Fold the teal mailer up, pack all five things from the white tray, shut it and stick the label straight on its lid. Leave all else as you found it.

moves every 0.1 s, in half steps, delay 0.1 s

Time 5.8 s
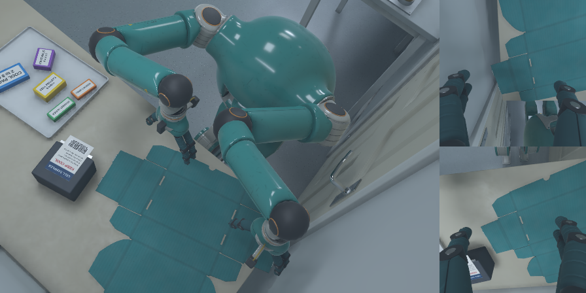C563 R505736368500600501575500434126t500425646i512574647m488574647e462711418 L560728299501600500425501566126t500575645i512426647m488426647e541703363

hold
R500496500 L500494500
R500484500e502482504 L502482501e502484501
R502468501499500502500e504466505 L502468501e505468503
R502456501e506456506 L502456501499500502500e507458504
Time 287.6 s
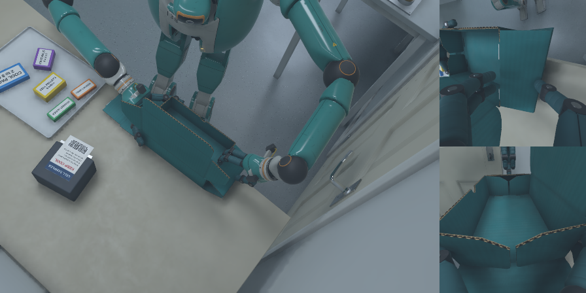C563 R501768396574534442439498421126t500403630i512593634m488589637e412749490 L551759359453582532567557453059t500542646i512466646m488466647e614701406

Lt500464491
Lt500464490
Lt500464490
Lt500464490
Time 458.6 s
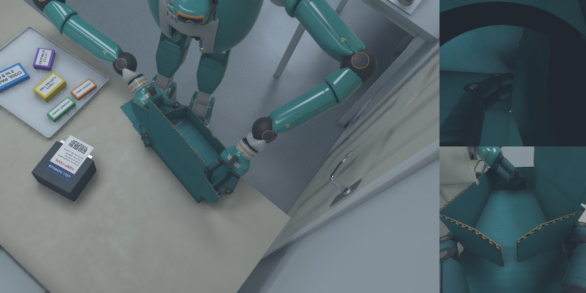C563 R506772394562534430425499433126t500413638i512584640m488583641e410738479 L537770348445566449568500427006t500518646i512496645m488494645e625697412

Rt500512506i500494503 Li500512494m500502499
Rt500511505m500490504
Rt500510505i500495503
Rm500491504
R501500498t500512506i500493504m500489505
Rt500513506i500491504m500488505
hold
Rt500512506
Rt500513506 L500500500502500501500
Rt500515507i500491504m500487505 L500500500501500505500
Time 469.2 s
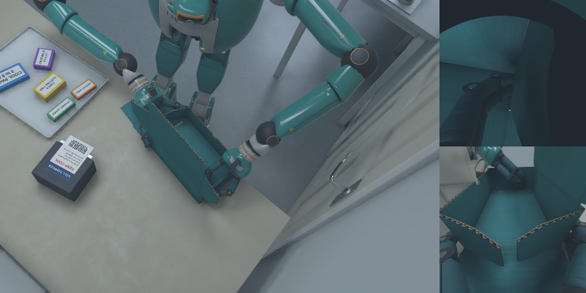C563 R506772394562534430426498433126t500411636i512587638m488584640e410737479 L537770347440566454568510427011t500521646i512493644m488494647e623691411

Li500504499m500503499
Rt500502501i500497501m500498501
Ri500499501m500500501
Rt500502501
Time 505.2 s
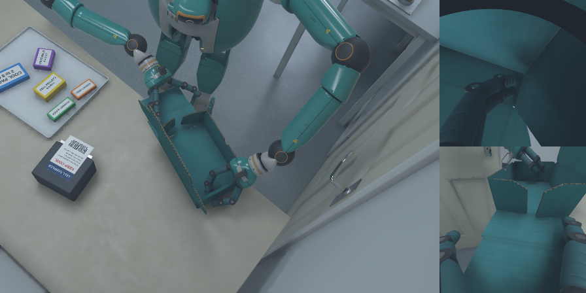C563 R511774415562534429426496433126t500412636i512582644m488586638e410747491 L537768346426561473552528419026t500544645i512502640m488499641e611680405

hold
L500500500501500498500t500499501i500478507m500480505
L503488499503506495500t500487501i500475507m500478505
L504474500506512490500i500478506m500481504e477460500
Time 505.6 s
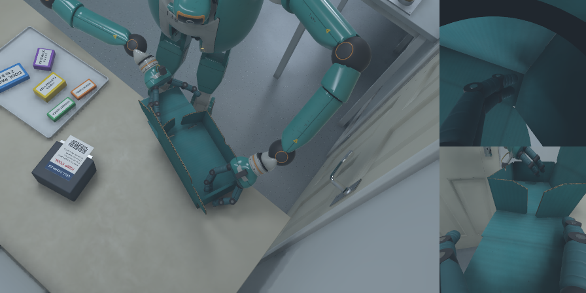C563 R512774415562534429426496433126t500412636i512582644m488586638e410747491 L537767346426563475551528419037t500542645i512488645m488487645e610678405

L504464500508512479500t500488500e465444500
L503460502509510470500t500499499i500502500m500502500e451430503
L503454502507510465500t500494498i500510498m500509498e453430509
L505450499507508462500t500486496i500516495m500515496e462444509
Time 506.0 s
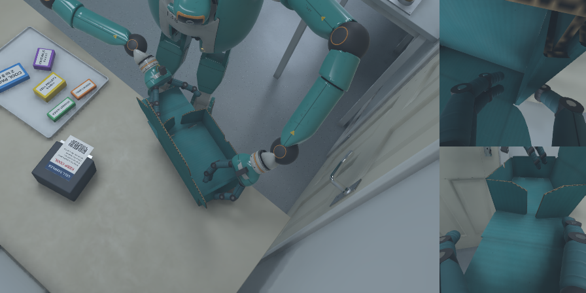C563 R511774415562534429426496433126t500412636i512582644m488586638e410747491 L539758346438577484549522416035t500534645i512482646m488482646e601664406

L508460498505508461500t500478494i500518494m500518494e464456509
L509466496503506460500t500483495i500512495m500512495e463462508
L510480495504504458500t500501503i500485504m500486504e453476500
L513490487503502457500e447486495
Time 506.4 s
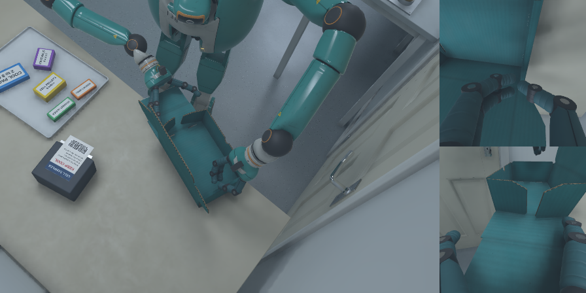C563 R512774415562534429426496433126t500412636i512582644m488586638e410747492 L542751346464593490550510414003t500515641i512495642m488495642e593656407

L510498483502502459500m500483505e440496491
L509508485503500460500e435508488
L507512485503500464500e437516488
L504516486503500469500e446522488
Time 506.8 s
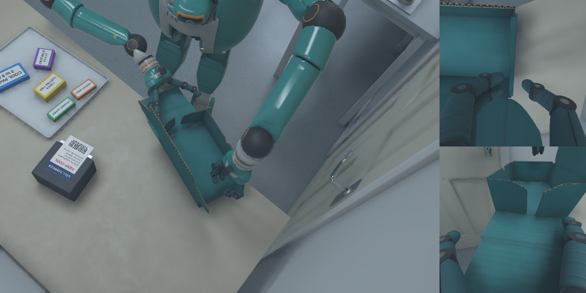C563 R511774415562534429426496433126t500412636i512582644m488586638e410747492 L545751342492599492551497414028t500523646i512478647m488478647e580657406

L504518490504498479500e462524489
L504512490503498488500e482522491
L504502490501500494500e497516493
L504502493
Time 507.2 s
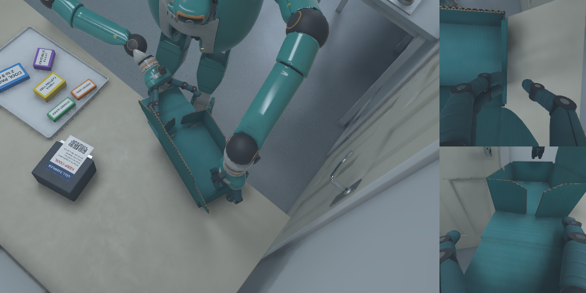C563 R512774415562534429426496433126t500412636i512582644m488586638e410747492 L546753340504600494551493414028t500523646i512478647m488478647e575662403

L503500495
hold
hold
hold
L501508498
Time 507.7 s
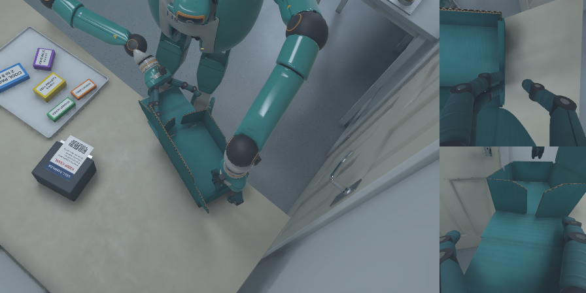C563 R512774415562534429426496433126t500412636i512582644m488586638e410747491 L547753340504600494551493414028t500523646i512478647m488478647e575662403

L501514498e509514494
L501514498e511516493
L501512498e508512495
R500496500 L498510499e507510497
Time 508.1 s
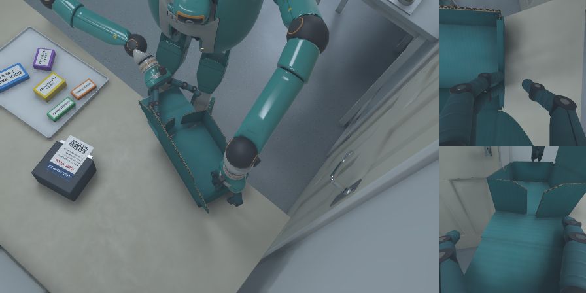C563 R512774415562534429426496433126t500412636i512582644m488586638e410747491 L547755339504600494551493414028t500523646i512478647m488478647e577665402

R499488497504502498500 L500514500m500499500e507512497
R495482485502512497500
R493480473501524498500
R495480466500530500500e531532491 Li500497501m500497501
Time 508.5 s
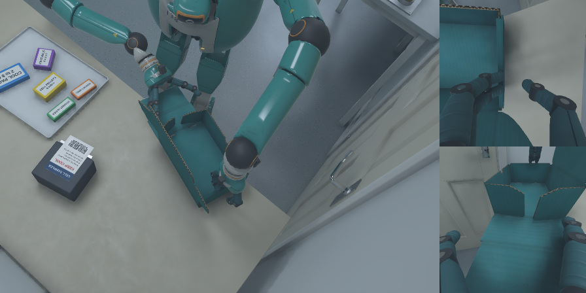C563 R511772413558534426421498438126t500412636i512582644m488585638e412749491 L547756339504600494551493414027t500523646i512480646m488479646e578666402

R494482468500528500500
R495490481500518500500 Li500496502m500496502
R498496492 Li500495502
Lm500496502
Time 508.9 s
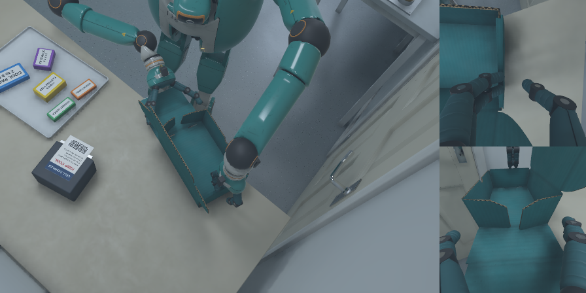C563 R509769408545535417412498452126t500412636i512582644m488585639e417753489 L547756339503600494551493414027t500523646i512479646m488479646e578666402

Li500495502m500495502
Rt500499499i500502498m500501499
Rt500497499i500507495m500503499 Li500494502m500495502
Rt500492495i500513490m500508496
Rt500488490i500517488m500513493 Lm500494503
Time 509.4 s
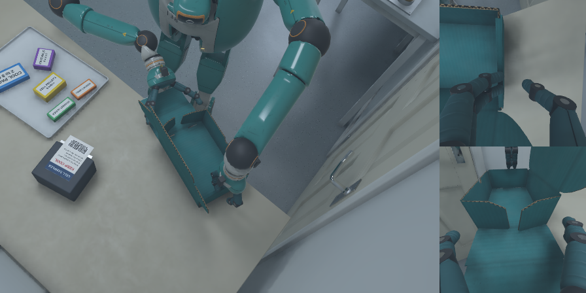C563 R509768407545534417412498452126t500410635i512585641m488587638e417753489 L547755339503600494551493414027t500523646i512479646m488479646e578666402

Rt500490491i500515488m500512493 Li500493503
Ri500510492m500510493
Rt500497497 Lm500494502
hold
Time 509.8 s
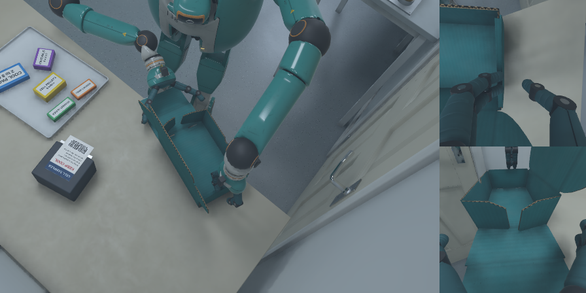C563 R509768407545534417412498452126t500399626i512601629m488600630e417753489 L547755339503600494551493414028t500523646i512478647m488478647e578666402

hold
Li500493502
Lm500494501
hold
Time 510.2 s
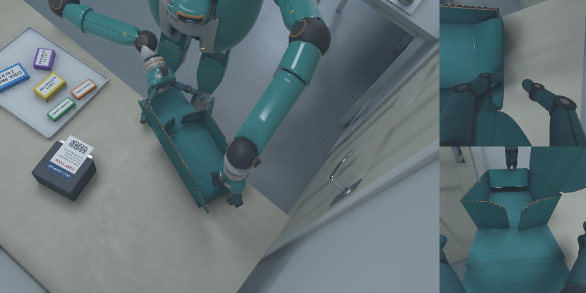C563 R509768407545534417412498452126t500399626i512602629m488601629e417753489 L547755339503600494551493414028t500523646i512478647m488478647e578666402

R507498485
R513496468500498500500 Lm500494501
R518496459
R520498460501498498500 Li500492501m500493501
